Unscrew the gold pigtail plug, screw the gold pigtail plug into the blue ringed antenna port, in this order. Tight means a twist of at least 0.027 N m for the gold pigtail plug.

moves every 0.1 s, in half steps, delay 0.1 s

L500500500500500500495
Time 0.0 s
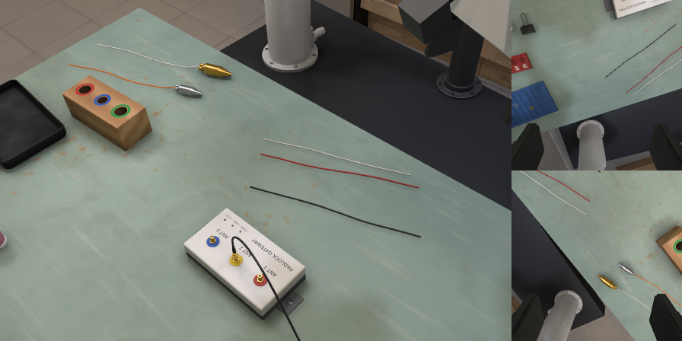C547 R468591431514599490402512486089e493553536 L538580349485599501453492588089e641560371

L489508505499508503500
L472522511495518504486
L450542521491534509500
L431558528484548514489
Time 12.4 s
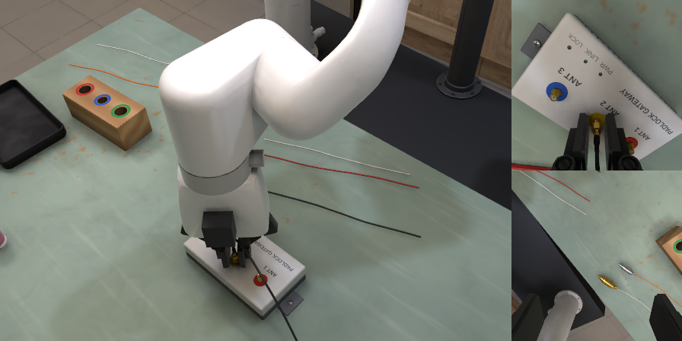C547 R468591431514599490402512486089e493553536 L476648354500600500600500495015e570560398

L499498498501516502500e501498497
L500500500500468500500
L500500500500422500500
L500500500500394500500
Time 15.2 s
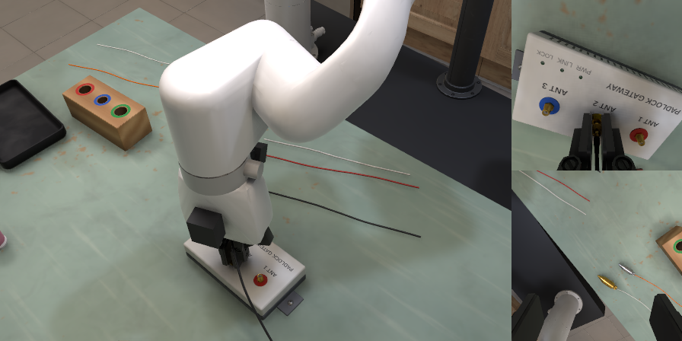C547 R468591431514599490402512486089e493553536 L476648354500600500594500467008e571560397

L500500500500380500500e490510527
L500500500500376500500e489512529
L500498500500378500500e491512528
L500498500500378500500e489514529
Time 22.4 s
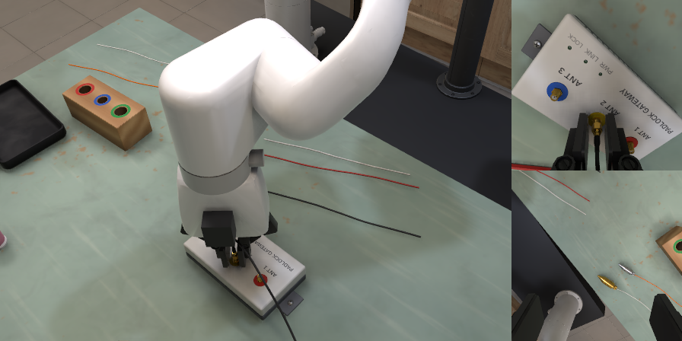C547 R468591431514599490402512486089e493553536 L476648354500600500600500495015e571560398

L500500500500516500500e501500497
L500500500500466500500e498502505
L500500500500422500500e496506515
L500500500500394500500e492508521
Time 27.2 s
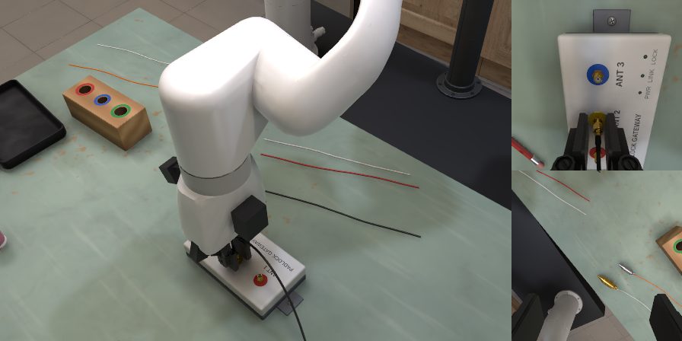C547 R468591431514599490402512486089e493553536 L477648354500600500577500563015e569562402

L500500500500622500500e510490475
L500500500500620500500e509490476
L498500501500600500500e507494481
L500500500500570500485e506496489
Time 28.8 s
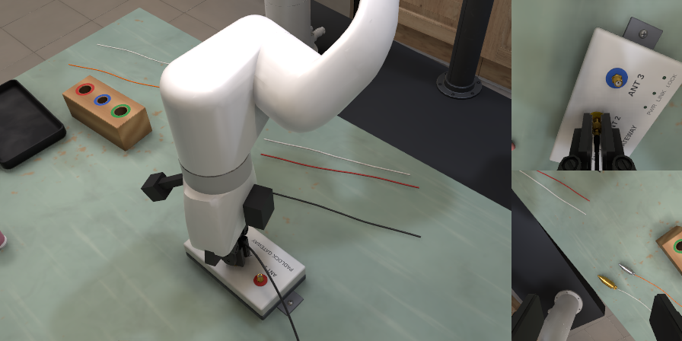C547 R468591431514599490402512486089e493553536 L477648354500600500531500595008e567564406

L497500499500484500507e497504504
L499500498500534500500e503494492
L502502499500580500500e510486480
L502500499500606500500e511484473
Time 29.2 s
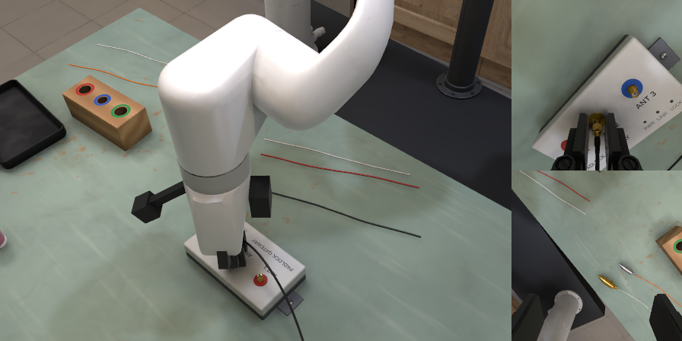C547 R468591431514599490402512486089e493553536 L476648354500600500507500600015e566565408

L500500500500618500500e512484470
L498500501500622500500e512484470
L500500500500624500500e511486473
L502500499500622500500e510488475
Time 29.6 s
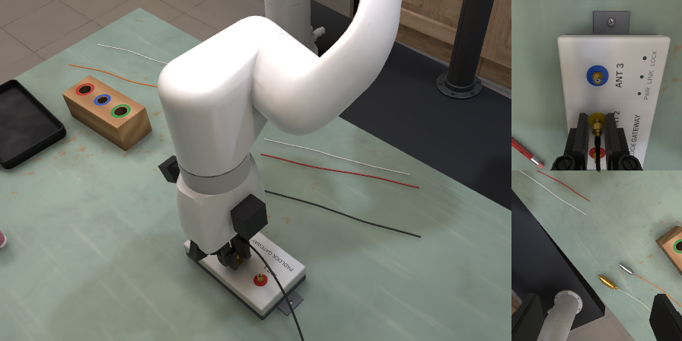C547 R468591431514599489402512486089e493553536 L476648354500600500578500563015e569562402

L500500500500622500500e510490475
L500500500500616500500e509492478
L500500500500600500500e507494481
L501500502500570500485e506496489
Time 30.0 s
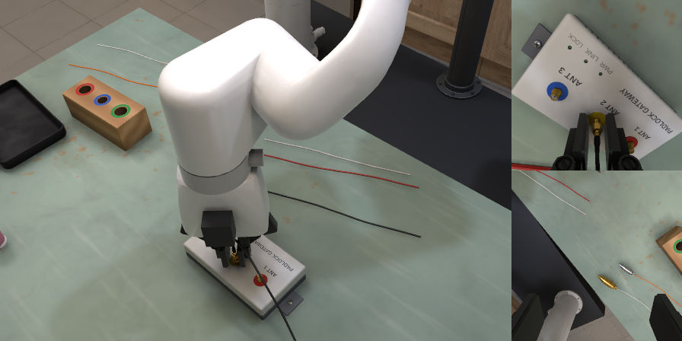C547 R468591431514599490402512486089e493553536 L476648354500600500600500495015e571560397

L500500500500522500500e501498497
L500498500501472502500e498502505
L500500500500430500500
L500500500500406500500
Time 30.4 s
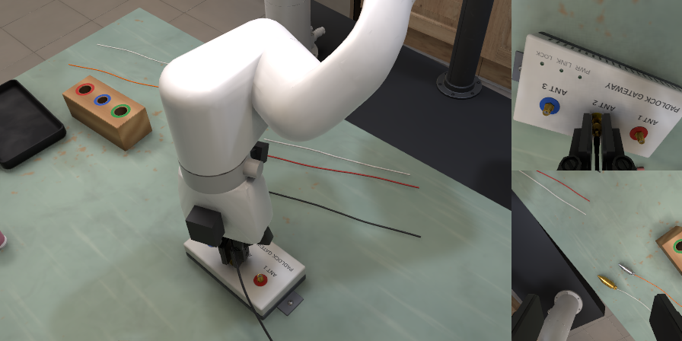C547 R468591431514599490402512486089e493553536 L476648354500600500592500460008e571560396

L500500500500394500500
L500500500500392500500e492508521
L500500500500392500500e490512527
L500500500500394500500e489512527
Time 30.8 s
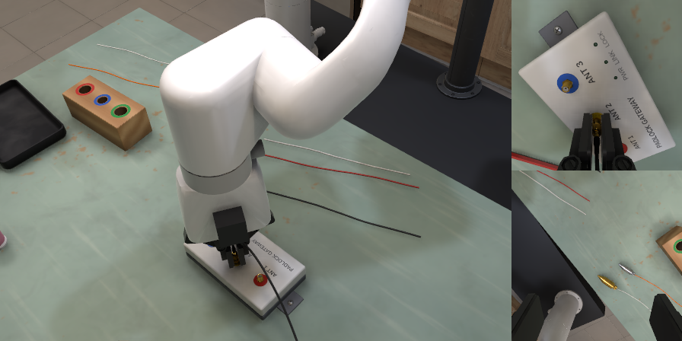C547 R468591431514599490402512486089e493553536 L477648354500600500595500532007e570561399

L499500498500392500500e490512527
L499500498500392500500e489514527
L499500498500392500500e489516527
L499498498498392501500e489516527
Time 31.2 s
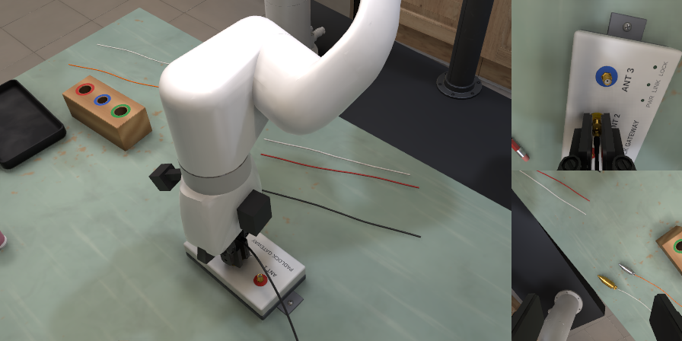C547 R468591431514599490402512486089e493553536 L477648354500600501549499587007e568563405

L499498498497392499500e489518527
L499498498500396500500e487520528
L499498498500414500500
L499496498498436501500
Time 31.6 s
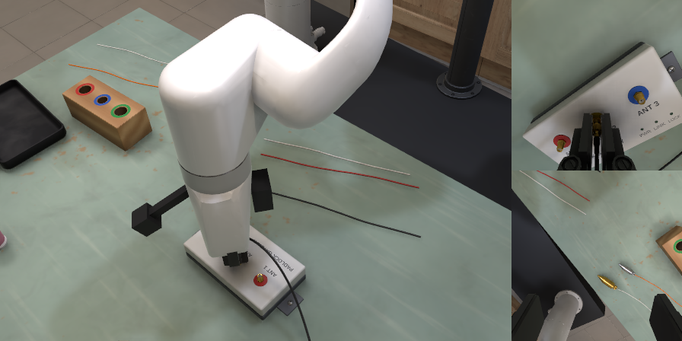C547 R468591431514599490402512486089e493553536 L477648354500600500486500599007e565567410

L499496498497466499500
L499496498500486500500
hold
L503500501
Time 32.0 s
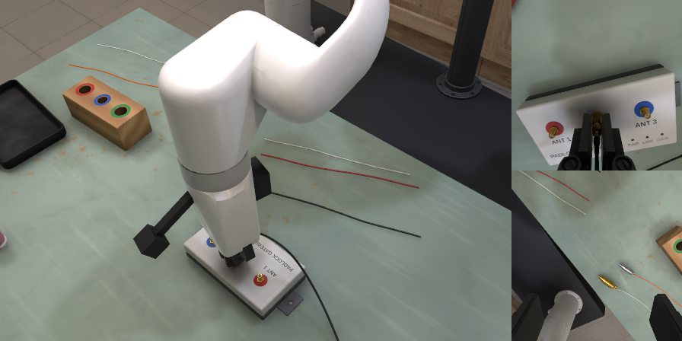C547 R468591431514599490402512486089e493553536 L476647354500600500450500587007e565568412

L501500502
hold
hold
hold
hold
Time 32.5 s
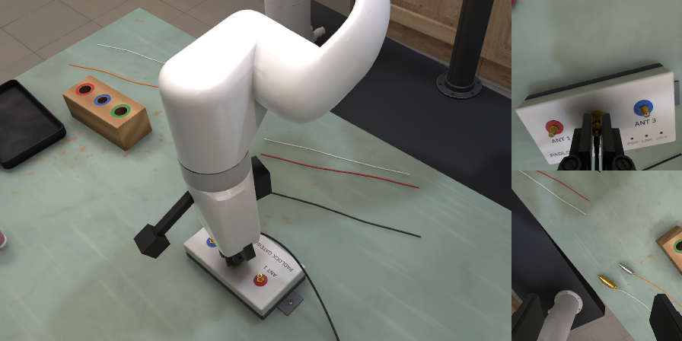C547 R468591431514599490402512486089e493553536 L476647354500600500450500587007e565568412

L501502502
hold
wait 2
L498494501
L497490504
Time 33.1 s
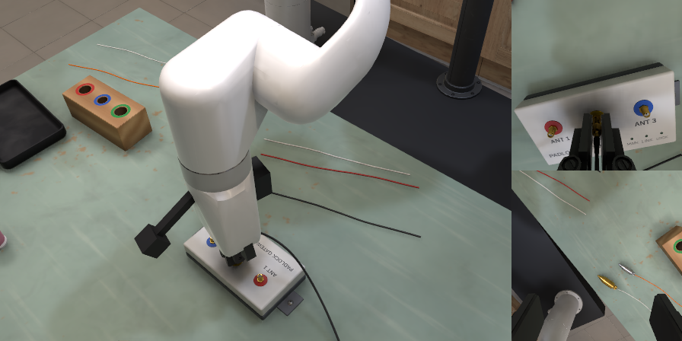C547 R468591431514599490402512486089e493553536 L477647354500600500450500587007e565568412

L489482510
L483480519
L473484528
L471494532
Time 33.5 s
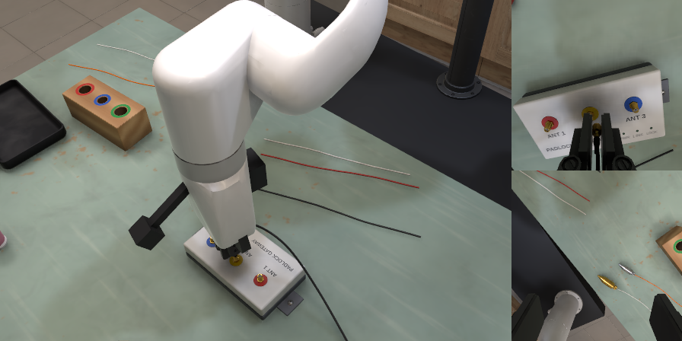C547 R468591431514599490402512486089e493553536 L475644356500600500450500587007e565568412

L472506529
L477512522
L486516513
L494512505
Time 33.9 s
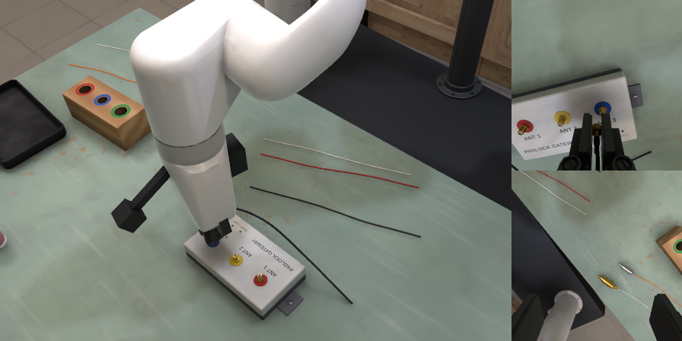C547 R468591431514599490402512486089e493553536 L469644362500600500450500587007e562570413

hold
L501504502
hold
hold
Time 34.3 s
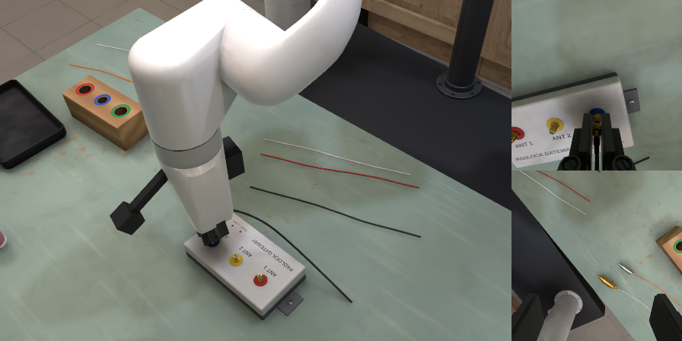C547 R468591431514599490402512486089e493553536 L469646362500600500450500587007e562571413

hold
L499504498
L499508498
L501510497
L500508500e497506508
